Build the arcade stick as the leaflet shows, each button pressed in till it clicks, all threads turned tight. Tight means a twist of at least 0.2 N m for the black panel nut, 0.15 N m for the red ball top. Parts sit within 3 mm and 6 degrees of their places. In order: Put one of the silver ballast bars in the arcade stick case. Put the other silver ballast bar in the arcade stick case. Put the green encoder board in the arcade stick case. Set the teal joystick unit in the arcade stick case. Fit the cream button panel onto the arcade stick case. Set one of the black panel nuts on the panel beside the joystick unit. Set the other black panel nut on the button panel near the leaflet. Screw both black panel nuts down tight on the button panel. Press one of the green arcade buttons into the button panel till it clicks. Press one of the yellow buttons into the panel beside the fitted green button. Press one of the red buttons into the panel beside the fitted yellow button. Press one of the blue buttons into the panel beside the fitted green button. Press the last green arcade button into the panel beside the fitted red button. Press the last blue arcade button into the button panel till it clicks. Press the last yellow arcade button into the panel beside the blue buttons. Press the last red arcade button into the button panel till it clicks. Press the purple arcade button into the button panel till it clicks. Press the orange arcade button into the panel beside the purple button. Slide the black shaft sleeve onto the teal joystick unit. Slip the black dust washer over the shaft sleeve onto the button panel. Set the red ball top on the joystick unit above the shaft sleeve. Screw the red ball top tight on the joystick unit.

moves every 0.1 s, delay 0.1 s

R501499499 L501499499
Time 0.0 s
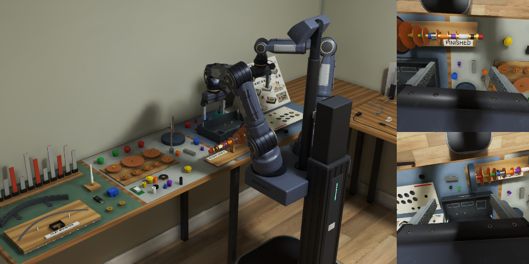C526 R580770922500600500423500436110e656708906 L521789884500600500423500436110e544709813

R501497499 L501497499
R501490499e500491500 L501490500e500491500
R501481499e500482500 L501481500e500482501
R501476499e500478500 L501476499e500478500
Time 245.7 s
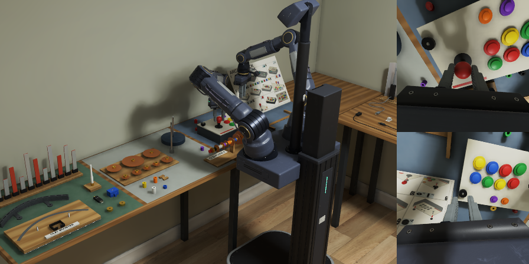C526 R565806989500600500446500416019e623711950 L531822943499600500598501520033e506735874

L500499499500492500500
hold
hold
hold
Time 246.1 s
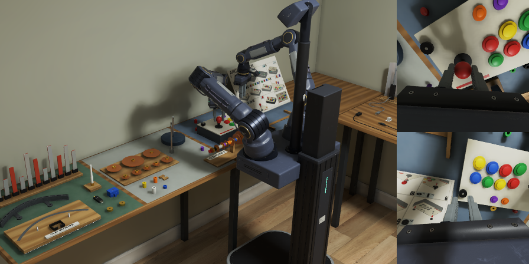C526 R565806989500600500446500416019e623711950 L531822943500600500598500517033e505735874

hold
L501499499500503500500
L501499499500507500500
L500499499501512500500
L500499499501514500500
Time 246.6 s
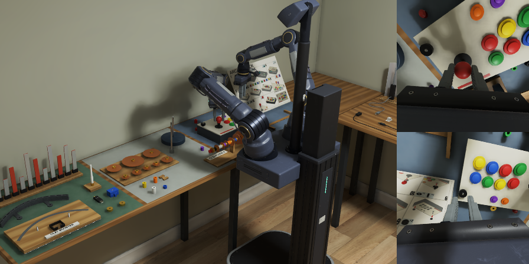C526 R565806989500600500446500416019e623711950 L531822943500600500599500511033e505736874

L500499499500510500500
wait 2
L501499499500502500510
L501499499500502500509
hold
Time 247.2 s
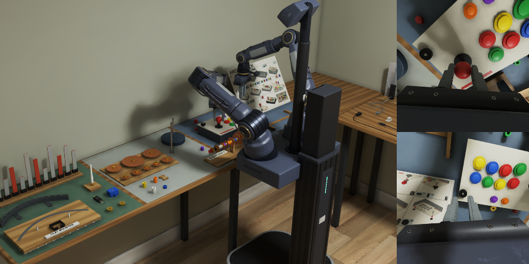C526 R565806989500600500446500416019e623711950 L531822943500600500600500500033e505736874

hold
hold
hold
hold
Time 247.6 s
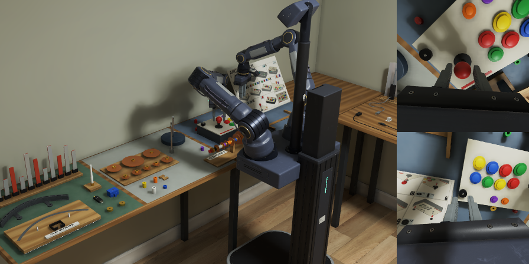C526 R565806989500600500446500416019e623711950 L531822943500600500600500499042e505736874

L500499499
L500496499
L500485499501499500500
L501473498501497500500
L503464495500492500500
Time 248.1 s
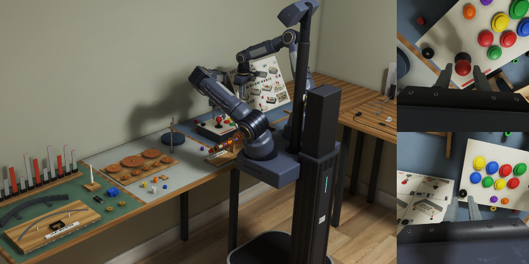C526 R565806989500600500446500416019e623711950 L531818943500600500600500500042e505735873

L505459491500485500508e505480488
L508462485500482500500
L510469479500482500500
L512475475500482500500
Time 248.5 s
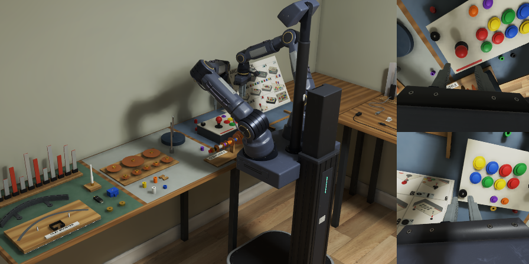C526 R565806989500600500446500416019e623711950 L534802938500600501598500522050e507726867

L513479474500482500500
L515483472499482500500
L515487471499482500500
L515489470500481500500
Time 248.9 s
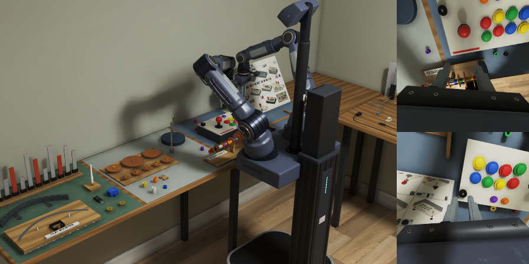C526 R565806989500600500446500416019e623711950 L539793927499600500588501547050e511716858

L516491469500481500500
L517493468500482499500
L517495467500482499500
L518497465500482500500
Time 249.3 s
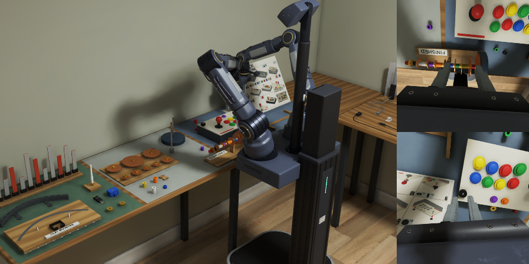C526 R565806989500600500446500416019e623711950 L546790914500600501572500570050e515707847

L518499465500483500500
L515503471499487500500
L511505479499491500500
L506503489500495499500
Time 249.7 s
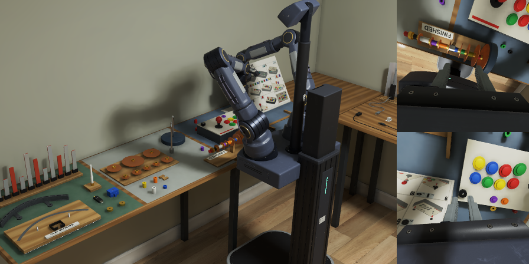C526 R565806989500600500446500416019e623711950 L553791900499600500554500584050e521701836

hold
L500500499
hold
hold
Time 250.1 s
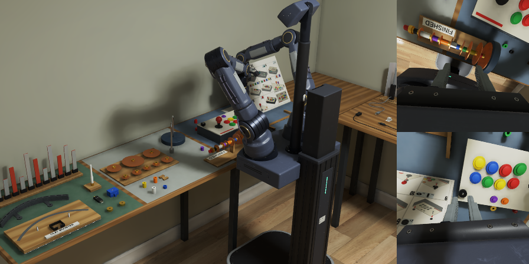C526 R565806989500600500446500416019e623711950 L554791899500600500551500586050e522700834

hold
hold
hold
hold
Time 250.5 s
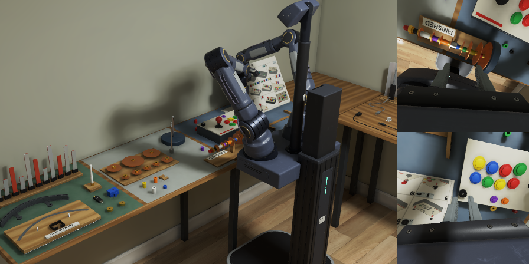C526 R565806989500600500446500416019e623711950 L554791899500600500551500586050e522700834

hold
hold
hold
hold
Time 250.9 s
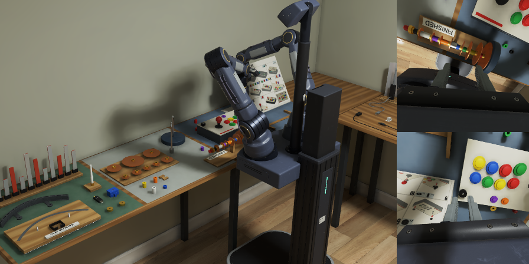C526 R565806989500600500446500416019e623711950 L554791899500600500551500586050e522700834

done
